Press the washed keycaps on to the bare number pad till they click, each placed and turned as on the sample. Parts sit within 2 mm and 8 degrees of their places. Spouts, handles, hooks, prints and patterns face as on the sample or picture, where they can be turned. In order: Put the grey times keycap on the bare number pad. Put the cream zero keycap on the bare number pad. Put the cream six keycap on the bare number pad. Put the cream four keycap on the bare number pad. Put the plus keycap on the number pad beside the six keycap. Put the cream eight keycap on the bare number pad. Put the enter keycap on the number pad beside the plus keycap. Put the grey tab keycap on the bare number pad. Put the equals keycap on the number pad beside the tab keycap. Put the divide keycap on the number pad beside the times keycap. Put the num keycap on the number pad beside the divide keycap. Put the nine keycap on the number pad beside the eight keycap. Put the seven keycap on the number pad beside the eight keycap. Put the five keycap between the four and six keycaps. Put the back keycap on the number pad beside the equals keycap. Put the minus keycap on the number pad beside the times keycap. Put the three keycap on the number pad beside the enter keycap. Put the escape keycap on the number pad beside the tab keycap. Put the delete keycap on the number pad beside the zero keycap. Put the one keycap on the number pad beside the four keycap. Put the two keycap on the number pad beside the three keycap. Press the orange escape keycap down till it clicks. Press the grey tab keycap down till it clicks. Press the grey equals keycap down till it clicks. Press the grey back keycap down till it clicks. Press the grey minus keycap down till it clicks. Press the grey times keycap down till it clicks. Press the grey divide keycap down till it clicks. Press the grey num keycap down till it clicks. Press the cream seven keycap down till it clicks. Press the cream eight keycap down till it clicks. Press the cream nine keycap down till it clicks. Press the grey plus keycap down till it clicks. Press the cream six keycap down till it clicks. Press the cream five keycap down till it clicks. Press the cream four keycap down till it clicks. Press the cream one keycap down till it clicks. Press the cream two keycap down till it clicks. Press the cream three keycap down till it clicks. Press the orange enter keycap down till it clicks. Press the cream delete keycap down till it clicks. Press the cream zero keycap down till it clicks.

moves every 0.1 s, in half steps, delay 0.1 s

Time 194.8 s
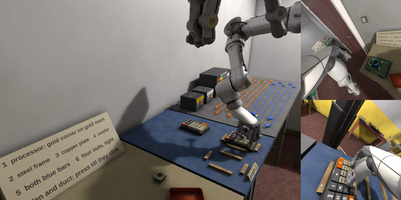C521 R600624446500600501562501422010t517532623i518570624m507547577r489543569e610517523 L530503322500600500595500532104t509510633i525388635m506387635r489387631e612468265

R484480510495500495500
R463488520490500492500r500500501
R435490532483500487500
R418488538480500482500
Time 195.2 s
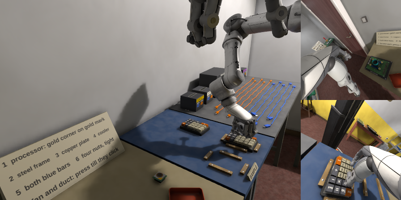C521 R594621448504600495562494422011t517532622i518570624m507547580r489543571e608513523 L531503322500600500595500532104t509510633i525388635m506387635r489387631e612468265

R425488532480500484500
R446490524485500489500
R474494514492500493500
R493496504
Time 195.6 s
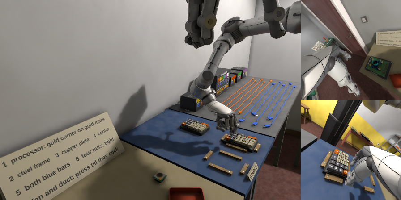C521 R581619454513598483561478424011t517532622i518570624m507547580r489543571e605516521 L530503322500600500595500532104t509510633i525388635m506387635r489387631e612468265

hold
hold
Ri500501500
Rt501509501i499509503m499500506r500500502
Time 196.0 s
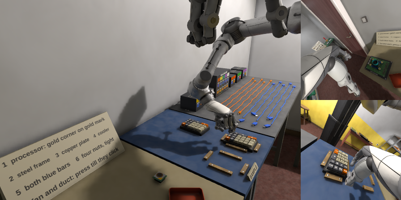C521 R580619454514597482561477424011t517532622i518570624m507547580r489543571e605517520 L531503322500600500595500532104t509510633i525388635m506387635r489387631e612468265

Rt505529502i497541505m498512535r500499517
Rt510555493i503566494m496558555r497527551
Rt512559480i509565481m497605530r493582550
Rt509541480i510542477m500603492r493605518
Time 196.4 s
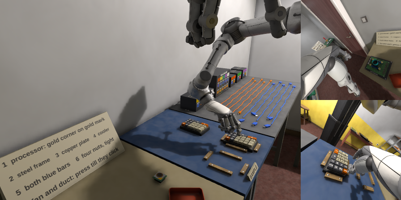C521 R580619454514597483561477424015t523572623i518625626m504581632r488553611e605517520 L530503322500600500595500532104t509510633i525388635m506387635r489387631e612468265

Rt505520485i509518486r495584481
Rt501505495i504505496m502512491r499529485
Rt500498501i498489511m500492507r500506495
Rt498486502i491458528m499450522r501479513
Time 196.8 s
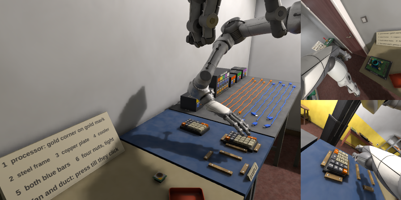C521 R580619454514597483561477424039t530601605i528652608m505660616r481650612e605517520 L530503322500600500595500532104t509510633i525388635m506387635r489387631e612468265

Rt496470494i490424529m500405501r504426513
Rt494455483i495421515m502405464r507399476
Rt495460481i500443501m503442450r507423449
Rt498481484i501473497m502482467r504470450
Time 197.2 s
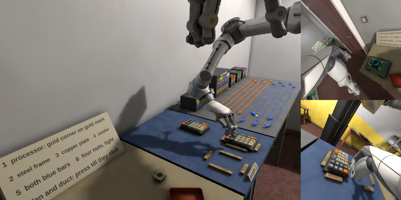C521 R580619454514597483561478424000t523560600i517574639m505555605r487556609e605517520 L530503322500600500595500532104t509510633i525388635m506387635r489387631e612468265

Rt500496494i500492498
Rt500498499i500494498m500499493r500500492
R502500500t500498499i500496499
R502506500t500498499i500497499
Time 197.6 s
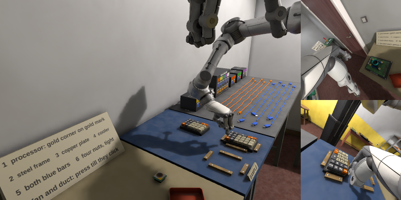C521 R580619454514597483561478424000t523549588i518553635m507547583r489543572e605517520 L530503322500600500595500532104t509510633i525388635m506387635r489387631e612468265

R504512499t500499499
R502518500
R502522498
R500526498
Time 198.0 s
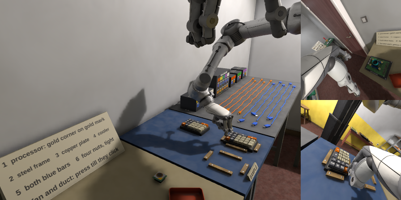C521 R580622455514597483561477424000t522547587i519550634m507547581r489543571e605519520 L530503322500600500595500532104t509510633i525388635m506387635r489387631e612468265

R500530500500500502500i500502501
R498532500
R500528500
R502508500i499504501e496498499
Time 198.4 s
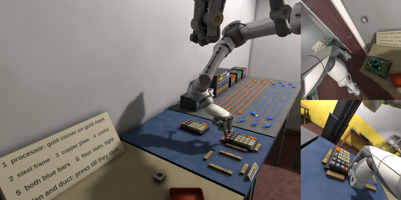C521 R580623454514597482561477424000t522547587i519549634m507547581r489543571e604521519 L532502321500600500595500532104t509510633i525388635m506387635r489387631e612468265

R505488503
R515486515
R528488525i500501500
R524502517i500498500
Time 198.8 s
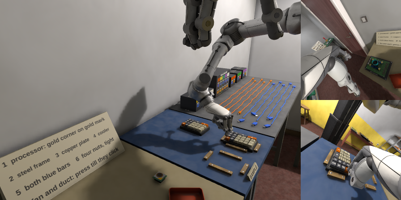C521 R581622457514597483561477424000t522547587i518553635m507547581r489543571e605518520 L529503322501600500595500532104t509510633i525388635m506387635r489387631e612468265

R511514506i501497499
R500526500
R496532499i500501500
R496532503i499502501
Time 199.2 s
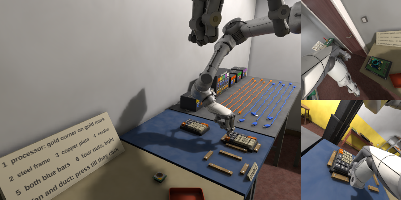C521 R583622458514597482561477424000t522547587i519551634m507547581r489543571e606518521 L531502321500600500595500532104t509510633i525388635m506387635r489387631e612468265

R496530503i499504502
R498510502i499503501
R505490503i499501500
R515484513i499501500
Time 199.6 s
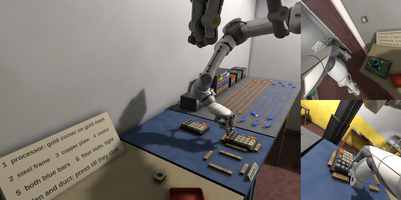C521 R583623458514597483561477424000t522547587i519551634m507547581r489543571e606519521 L531503322500600500595500532104t509510633i525388635m506387635r489387631e612468265

R525488523
R524502517i500502501
R511514506
R500526500
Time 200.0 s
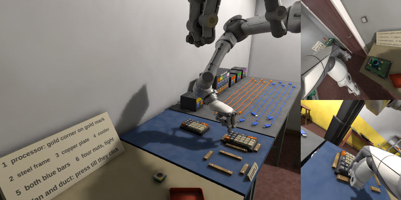C521 R586622462514598482561478424000t522547587i519550634m507547581r489543571e609515523 L531502322500600500595500532104t509510633i525388635m506387635r489387631e612468265

R496532499
R496532501
R498528500i499502501
R500508500e493498497
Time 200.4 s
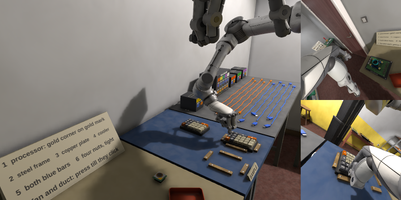C521 R586623462515597482561477424000t522547587i519551634m507547581r489543571e608517522 L531503321500600500595500532104t509510633i525388635m506387635r489387631e612468265

R505488503i499503501
R515484513
R525488523i500501500
R522502518
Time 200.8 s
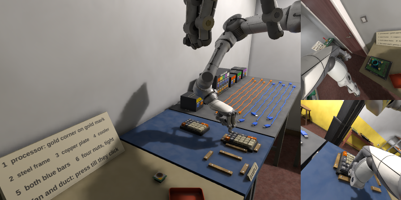C521 R587621464514597482561478424000t522547587i518553635m507547581r489543571e608513523 L530503322501600500595500532104t509510633i525388635m506387635r489387631e612468265

R511516506
R500526498i500499500
R496532501i499503501
R496532501i500502501
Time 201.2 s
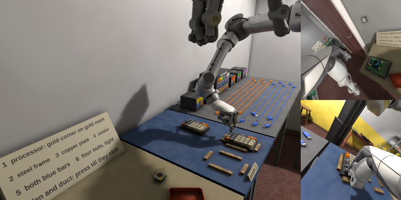C521 R590623465514597482561477424000t522547587i519550634m507547581r489543571e610514523 L531502321500600500595500532104t509510633i525388635m506387635r489387631e612468265

R498528500
R500508500
R506488499i499503501
R518486488
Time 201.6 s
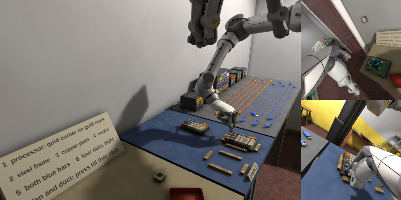C521 R589622465514597483561477424000t522547587i519552635m507547581r489543571e610514523 L531503322500600500595500532104t509510633i525388635m506387635r489387631e612468265

R530488477i499500500
R527502480i500499500
R512516489
R500526498
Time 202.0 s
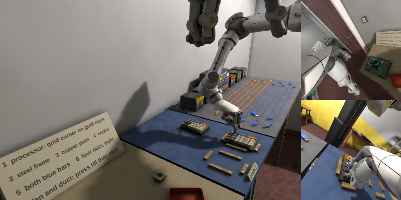C521 R593622462514598483561478424000t522547587i518552635m507547581r489543571e611512524 L531503322500600500595500532104t509510633i525388635m506387635r489387631e612468265

R494532501
R494532501i500501500
R496528501
R498510502
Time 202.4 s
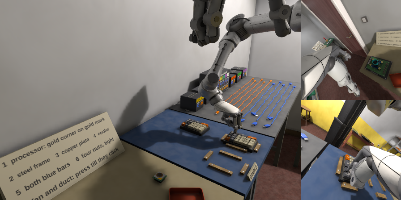C521 R593623462515597482561477424000t522547587i519551634m507547581r489543571e610514524 L531502321500600500595500532104t509510633i525388635m506387635r489387631e612468265

R500490500i499503501
R491486486i499504501
R482488473i500499500
R487502476i501497499e483518489
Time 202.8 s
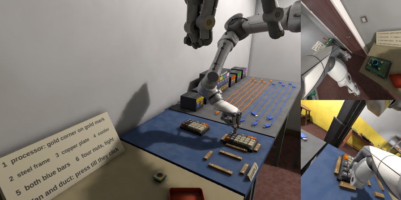C521 R591621461514597482561477424000t522547587i518554635m507547581r489543571e610513524 L530503322500600500595500532104t509510633i525388635m506387635r489387631e612468265

R498516490e488520490
R500526498i500499500
R498532502i500499500
R496532503
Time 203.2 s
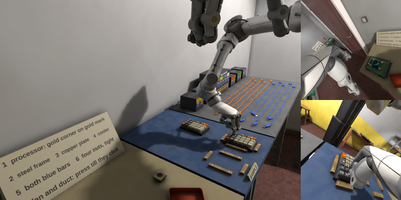C521 R590623458514597482561477424000t522547587i519550634m507547581r489543571e608515522 L531502321500600500595500532104t509510633i525388635m506387635r489387631e612468265

R496528503i499503501
R500508502
R502488502
R504486499i499503501
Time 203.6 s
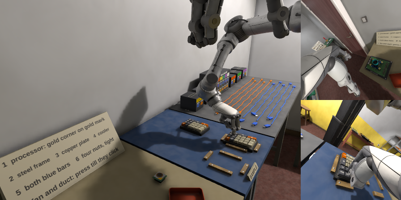C521 R590622459514597483561477424000t522547587i519551634m507547581r489543571e608516522 L531503322500600500595500532104t509510633i525388635m506387635r489387631e612468265

R506488499i500501500
hold
Ri500499500
R500496498i500499500
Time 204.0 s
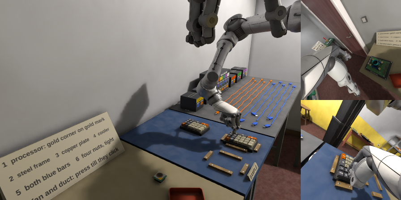C521 R590621459514597483561478424000t522547587i519552634m507547581r489543571e609514523 L531503322500600500595500532104t509510633i525388635m506387635r489387631e612468265

R489498486
R480498473
R485508477
R494516489i500501500
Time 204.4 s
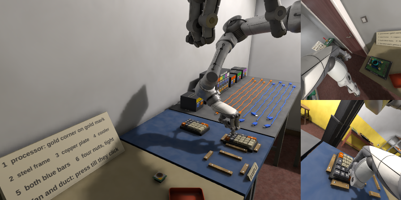C521 R587621455514597482561478424000t522547587i519551634m507547581r489543571e608515522 L530503322500600500595500532104t509510633i525388635m506387635r489387631e612468265

R500526498
R500528500
R500528502i500501500
R500524502i500501500
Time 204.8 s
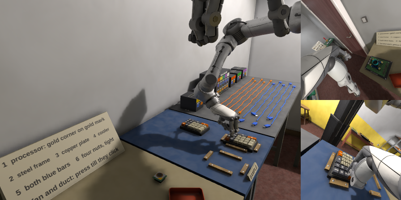C521 R587623454514597482561477424000t522547587i519549633m507547581r489543571e607519521 L531502321500600500595500532104t509510633i525388635m506387635r489387631e612468265

R503506504
R502486502
R493482487
R485486475
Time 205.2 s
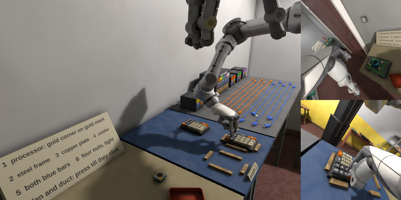C521 R586622455514597483561478424000t522547587i519549633m507547581r489543571e607518521 L530503322501600500595500532104t509510633i525388635m506387635r489387631e612468265

R489502476i500501500e481514488
R496516489
R500526498
R498528500i500501500
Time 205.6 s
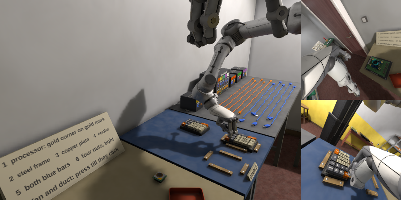C521 R584623451514597483561478424000t522547587i520547633m507547581r489543571e605519520 L531503321500600500595500532104t509510633i525388635m506387635r489387631e612468265

R498528502
R498524502i499502501
R500504502
R506486501i499503501
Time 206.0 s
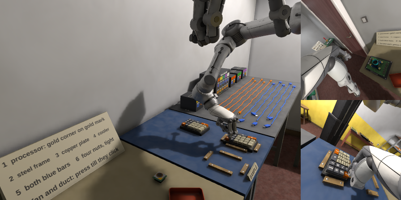C521 R584623451514597483561477424000t522547587i519548633m507547581r489543571e604521519 L531503321500600500595500532104t509510633i525388635m506387635r489387631e612468265

R518482488i499505502
R530486477i499504501
R527502480i500502501
R512516491
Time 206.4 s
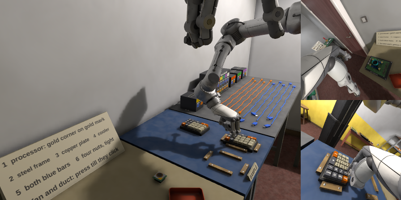C521 R587621448514597483561478424000t522547587i519551634m507547581r489543571e605518521 L530503322500600500595500532104t509510633i525388635m506387635r489387631e612468265

R502526500
R496530501
R498530500
R498526502i499501500
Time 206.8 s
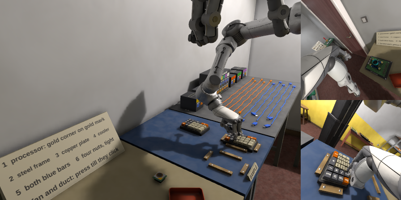C521 R588623448515597482561477424000t522547587i519551634m507547581r489543571e605521520 L531502321500600500595500532104t509510633i525388635m506387635r489387631e612468265

R500506502
R505488505
R515484515i500499500
R525486523
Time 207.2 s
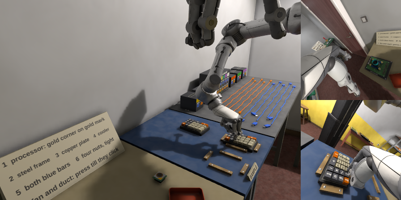C521 R588622449514597483561477424000t522547587i519552634m507547581r489543571e606520520 L530503322500600500595500532104t509510633i525388635m506387635r489387631e612468265

R522502518i500499500
R511516506
R500526500
R496530499e492528489
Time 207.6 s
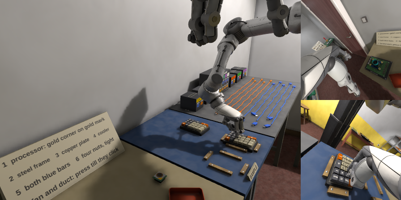C521 R591622452514597482561478424000t522547587i519551634m507547581r489543571e608518522 L531502322500600500595500532104t509510633i525388635m506387635r489387631e612468265

R494530501i500501500e490522490
R496526501i500502501
R500506500i499503501
R503486504i499503501
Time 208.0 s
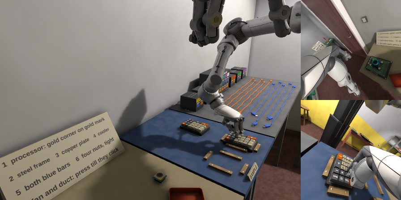C521 R591623452515597482561477424000t522547587i519550634m507547581r489543571e607518521 L531503321500600500595500532104t509510633i525388635m506387635r489387631e612468265

R513482514
R525486523i500501500
R524502519i500501500
R512516508
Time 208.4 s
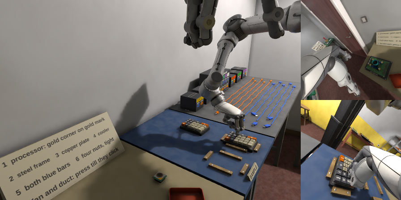C521 R593621455514597482561478424000t522547587i519550634m507547581r489543571e609514523 L530503322500600500595500532104t509510633i525388635m506387635r489387631e612468265

R500528500i500502501
R496530499i500502501
R496528499
R498526500i499502501
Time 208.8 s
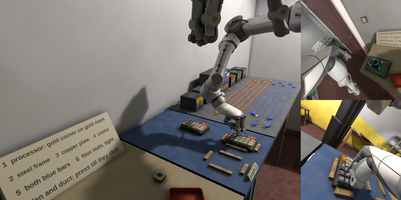C521 R594623455515597482561477424000t522547587i519549634m507547581r489543571e609516523 L531502321500600500595500532104t509510633i525388635m506387635r489387631e612468265

R500506500i499503501
R502486500
R504482499i499504501
Ri500501500
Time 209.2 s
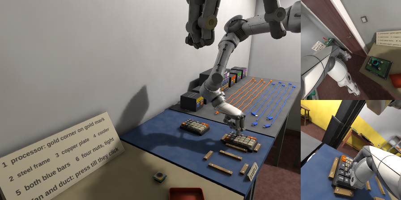C521 R593621456514597483561478424000t522547587i519552634m507547581r489543571e609515523 L530503322500600500595500532104t509510633i525388635m506387635r489387631e612468265

R505494497
R504496497
Ri500502501
hold
